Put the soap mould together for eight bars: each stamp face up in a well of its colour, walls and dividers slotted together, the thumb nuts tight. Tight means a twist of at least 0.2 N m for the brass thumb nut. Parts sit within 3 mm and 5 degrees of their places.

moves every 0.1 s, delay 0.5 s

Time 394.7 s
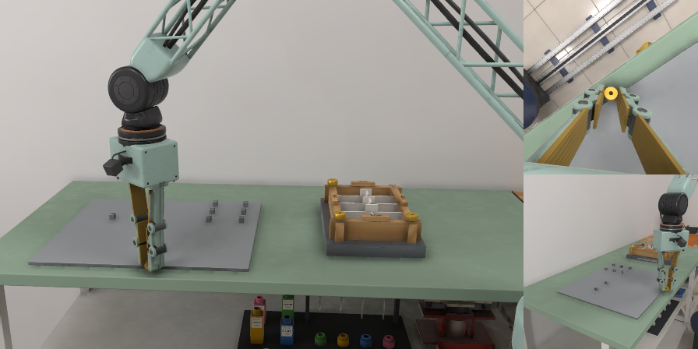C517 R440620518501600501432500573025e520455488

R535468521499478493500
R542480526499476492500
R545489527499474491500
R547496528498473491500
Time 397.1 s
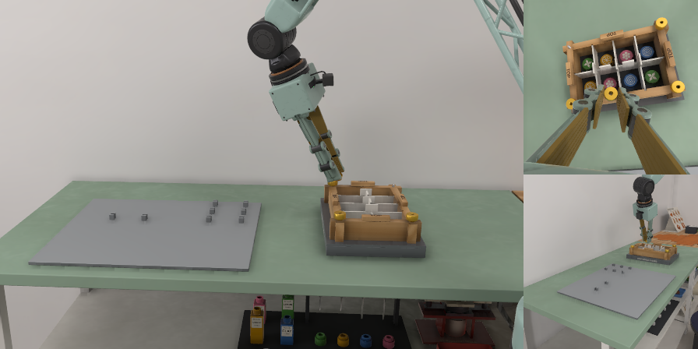C517 R540592578544590507473520406025e563435511

R538509522497492495500
R528514516500496497500
R517517510501498498500
R508515505
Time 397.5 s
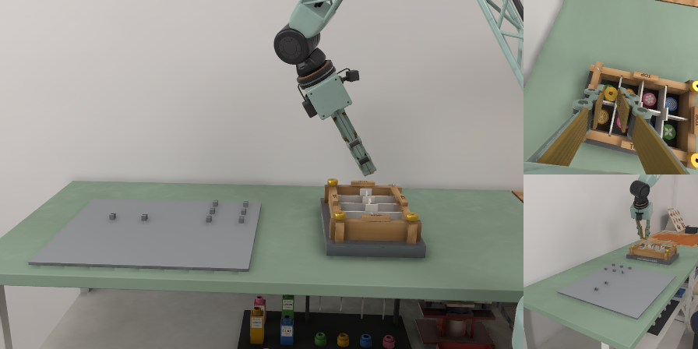C517 R561592590551586508507505400025e569436518

R502511501
R500506499
hold
hold
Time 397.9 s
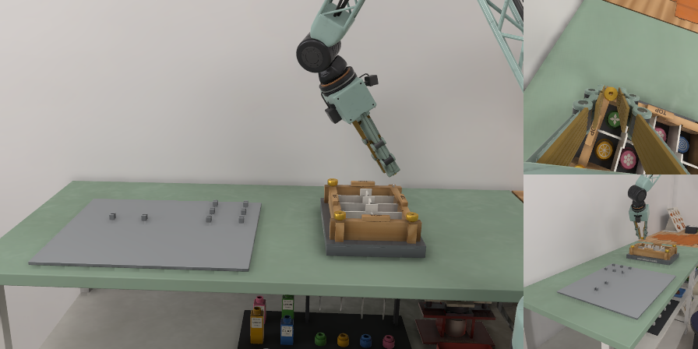C517 R575597599554584509517499401025e574438525

hold
hold
R500501501500500501500
R500502501
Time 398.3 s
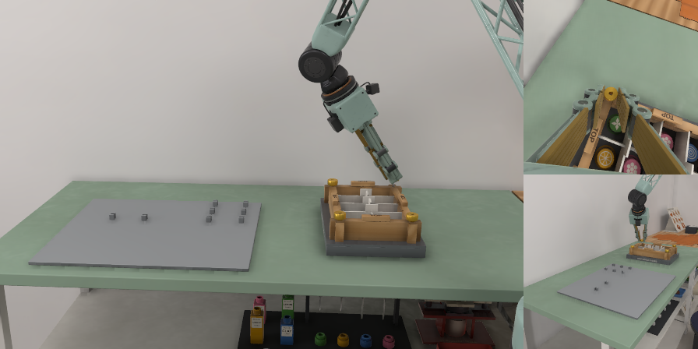C517 R576601599555583510518500402025e573440528

R500503501499500501500
R500504500
R500505500
R500505500
hold
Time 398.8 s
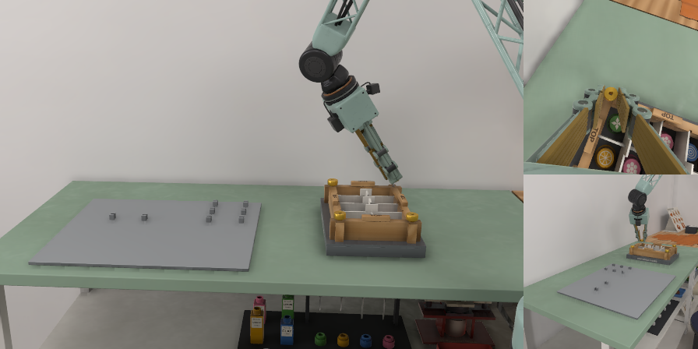C517 R576601600554583510518500402025e573440528

R500500500
hold
hold
hold
